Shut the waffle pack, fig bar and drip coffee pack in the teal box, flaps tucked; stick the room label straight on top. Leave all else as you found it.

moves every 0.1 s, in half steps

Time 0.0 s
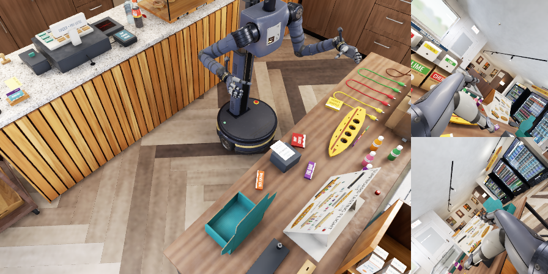C551 R552768548586498449450477417096t515488623i521606624m504606625r487607622l472604602e496799664 L706766607448504415419530551096t515512623i521394624m504394625r487393622l472396602e672823708

hold
Lm500502500
Li498500500m500519499r500511501l500502501
Li496500500m500544485r500542494l502524507
Li495500500m502555462r502563467l506554496
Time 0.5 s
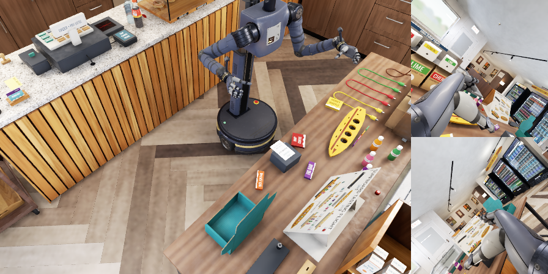C551 R552768548586498449450477417096t515488623i521606624m504606625r487607622l472604602e496799664 L706766607448504415419530551091t515512623i519395624m504417622r487410622l472403606e672823708

Lm502541456r503550448l507561468
Li498500500m502517469r502523457l505538455
Ll501511465
Lm500501494l500500486
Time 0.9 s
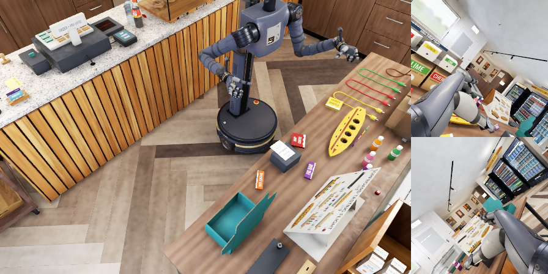C551 R552768548586498449450477417096t515488623i521606624m504606625r487607622l472604602e496799664 L706766607448504415419530551072t515512623i515395624m506456578r490461571l478462564e672823708

Lm500500496r500500498l501500497
Rm500498500 Lr500500498l501500498
Ri498500500m500481499r500489501l500498501 Lr500500498
Ri496500500m500456485r500458494l502476507 Lr500500498
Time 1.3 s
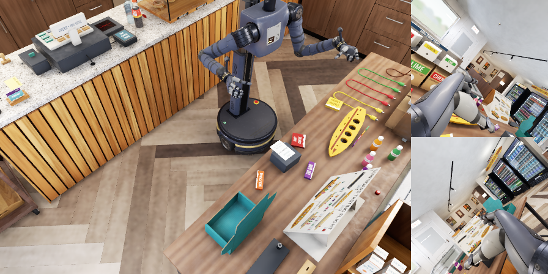C551 R552768548586498449450477417096t515488623i521606624m504601625r487604622l472604603e496799664 L706766607448504415419530551072t515512623i515395624m506456575r490461569l479462562e672823708

Ri495500500m502445462r502437467l506446496 Ll500500499
Rm502459456r503450448l507439468 Lr500500499
Ri498500500m502483469l505462455 Lr500499499l500499499
Rl501489465
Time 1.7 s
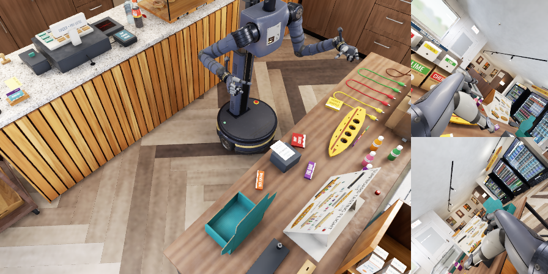C551 R552768548586498449450477417071t515488623i516605624m506544579r490540572l479537570e496799664 L706766607448504415419530551072t515512623i515395624m506456575r490460567l479461560e672823708

Rm500499494l500500486 Lr500499499
Rm500500496r500500495l501500495
Rl501501496
R502500494499500502500r500501497l500501497
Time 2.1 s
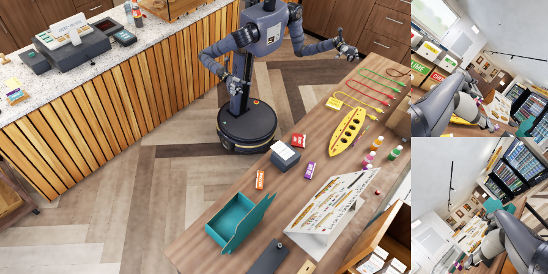C551 R552768548586498449450477417072t515488623i515605624m506544575r490540567l479539560e496799664 L706766607448504415419530551072t515512623i515395624m506456575r490460566l479461560e672823708

R505498489499498504500
R507496481498498508500
R512494472497498510500
R515492463497496512500
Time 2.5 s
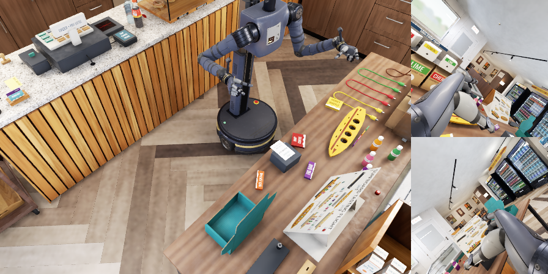C551 R554767543587502451453472416072t515488623i515605624m506544575r490541566l479539560e495801657 L706766607448504415419530551072t515512623i515395624m506456575r490460566l479461560e672823708

R519490455496496515500
R525488449495496517500e495514420
R533486443497494520500e503516407
R540486438498494520500
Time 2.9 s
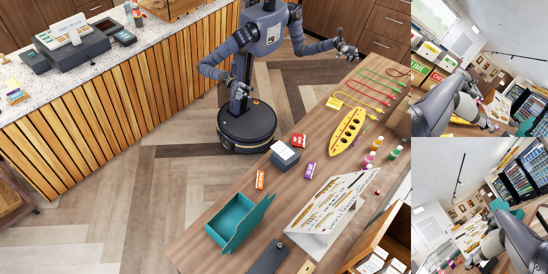C551 R559765533588511454460465415072t515488623i515605624m506544575r490541566l479539560e494803640 L706765607448504415419530551072t515512623i515395624m506456575r490460566l479461560e672823708

R546488440501494519500e510506399
R552490442505492520500e516504399
R557494445507492521500e524500399
R562498451506490522500e527496404
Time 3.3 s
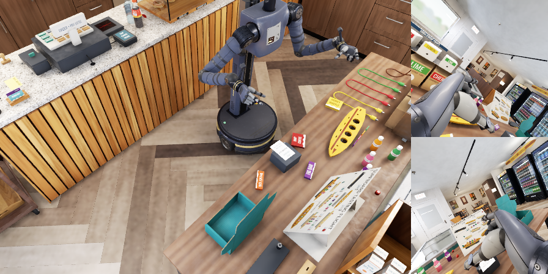C551 R572763519588528461473462412072t515488623i515606624m506544575r490541566l479539560e497804617 L706766607448504415419530551072t515512623i515395624m506456575r490460566l479461560e672823708

R564504456507490527500e530492407
R565510460506488531500e535486412
R566518464505488535500e537484419
R568528471501484540500e541486426
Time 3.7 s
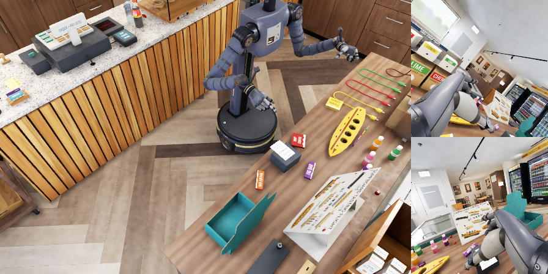C551 R586767510581550470491461408072t515488623i515606624m506544575r490541566l479539560e504801598 L706766607448504415419530551072t515512623i515395624m506456575r490460566l479461560e672823708

R570538480498480543500e547490434
R576544488495476546500e552490440
R580550495492472550500e555490443
R582550502490466551500e559488446
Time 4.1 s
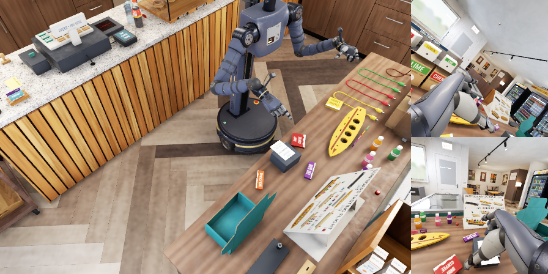C551 R601777508566573481519459411072t515488623i515606624m506544575r490541566l479539560e515799584 L706766607448504415419530551072t515512623i515395624m506456575r490460566l479461560e672823708

R583546509486462550500e560486450
R577538513484460550500e557482453
R569532515482460549500e554478455
R560526515481462547500e551474458
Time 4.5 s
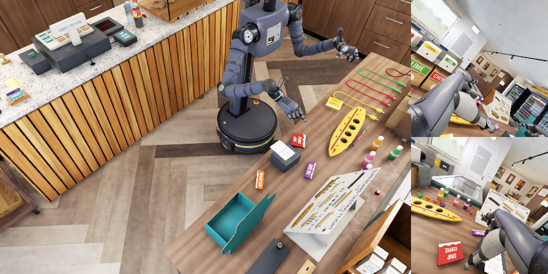C551 R618788511534593487563467430072t515488623i515606624m506544575r490541566l479539560e528795573 L706766607448504415419530551072t515512623i515395624m506456575r490460566l479461560e672823708

R553520513479462544500e548472463
R543514510480464540500
R535508510482466536500
R527504508484470535500
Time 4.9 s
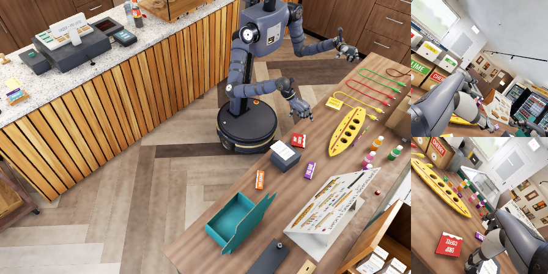C551 R626791513509597479587482454072t515488623i515606624m506544575r490541566l479539560e538788566 L706766607448504415419530551072t515512623i515395624m506456575r490460566l479461560e672823708

R520502503485474531500
R514500502487478525500e521474483
R512498501490482520500e514476485
R506498500491486516500
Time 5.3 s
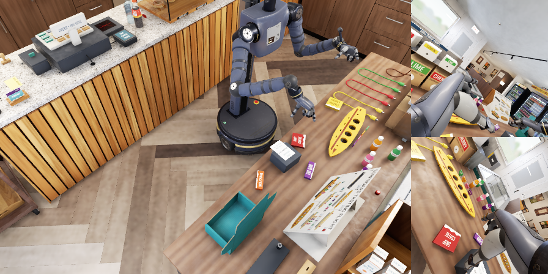C551 R628791513496596471595494468072t515488623i515606624m506544575r490541566l479539560e543782562 L706766607448504415419530551072t515512623i515395624m506456575r490460566l479461560e672823708

R504498499495490511500
R504498501496494505500
hold
hold
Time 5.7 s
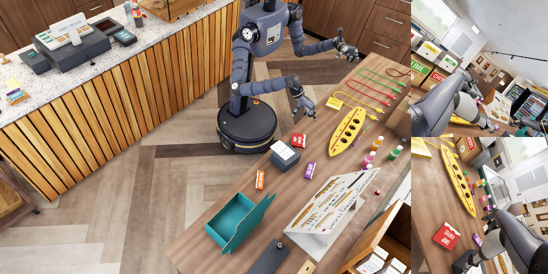C551 R629791513492594468596499473072t515488623i515606624m506544575r490541566l479539560e545781561 L706766607448504415419530551072t515512623i515395624m506456575r490460566l479461560e672823708

hold
R501522496 L499508496510498494500
R505546491 L499518489519496491500
R507564490 L497524482528496487500
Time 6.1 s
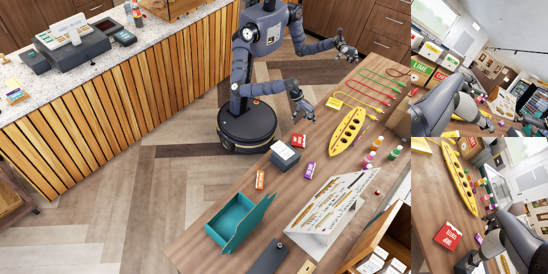C551 R630797512493594468596498473072t515488623i515606624m506544575r490541566l479539560e544783562 L706769605450514415420528552072t515512623i515394624m506456575r490460566l479461560e674822709

R508572488 L496530478536496483500
R508574488 L496534476541494478500
R508570488 L495538474544492477500
R505562491 L495540472544492477500
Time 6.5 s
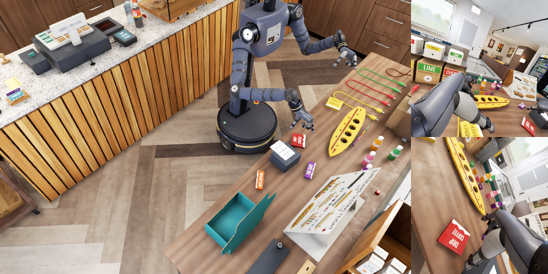C551 R631813509492594468596499473072t515488623i515606624m506544575r490541566l479539560e544789565 L705778600459547422421524557072t515512623i515394624m506456575r490460566l479461560e683818706

R502554494 L494540471546492477500
R501542498 L494540471546492477500
R502530501 L494542471546492476500
R502516501 L494542469546494476500
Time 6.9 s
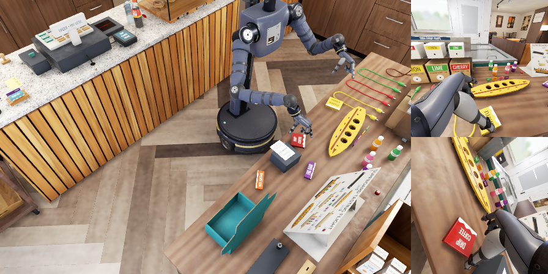C551 R632822509493594468596499473072t515488623i515606624m506544575r490541566l479539560e544792567 L705788594474578442421518559072t515512623i515394624m506456575r490460566l479461560e691812698

L494542469546494477500
L494544469546492477500
L493544467546492477500
L493544467546492477500
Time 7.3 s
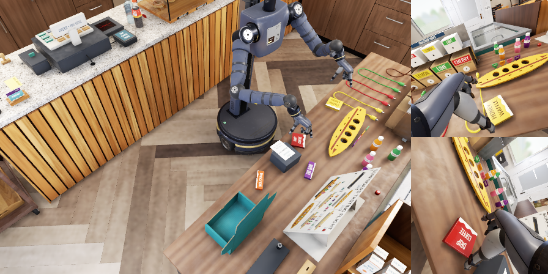C551 R632822509493594468596498473072t515488623i515606624m506544575r490541566l479539560e544792567 L704799589491596472420510559072t515512623i515394624m506456575r490460566l479461560e695805683

L493544467546494477500
L492544469546494477500
L494544469544494477500
L493540473539494480500
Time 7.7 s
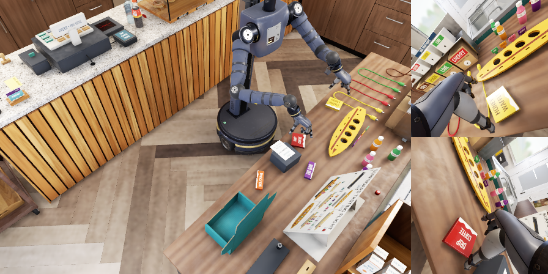C551 R632822509493594468596498473072t515488623i515606624m506544575r490541566l479539560e544792567 L703809583509599506419504558072t515512623i515394624m506456575r490460566l479461560e694798668

L494536476532494482500
L495540480527496485500
L496544484522496489500
L498542491512498495500
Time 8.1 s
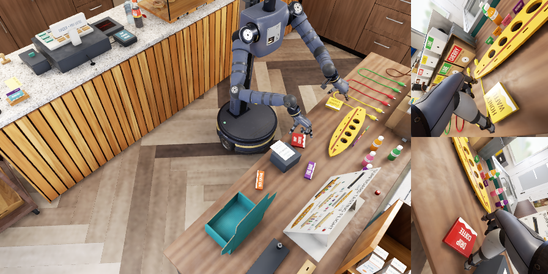C551 R632822509493594468596498473072t515488623i515606624m506544575r490541566l479539560e544792567 L703818580518595525417501555072t515512623i515394624m506456575r490460566l479461560e689794658

L499534496505500497500
R499500502 L500520500
hold
hold
L500500500
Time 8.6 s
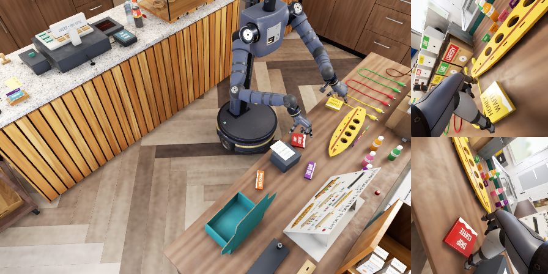C551 R631822509493594468596498473072t515488623i515606624m506544575r490541566l479539560e544792567 L703821580519595526417501556072t515512623i515394624m506456575r490460566l479461560e687795658

R500504500 L500504500
R501522502 L501524504
R503544505 L502544507
R503552505 L502550507
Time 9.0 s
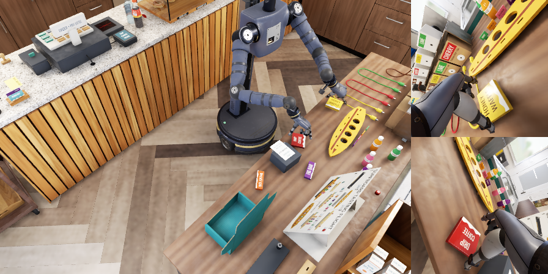C551 R632827509493594468596499473072t515488623i515606624m506544575r490541566l479539560e544794568 L703826580519595526417501555072t515512623i515394624m506456575r490460566l479461560e687797659

R501546502 L499548502
R499538502 L500538500
R499528502 L498528499
R500514500 L500514500
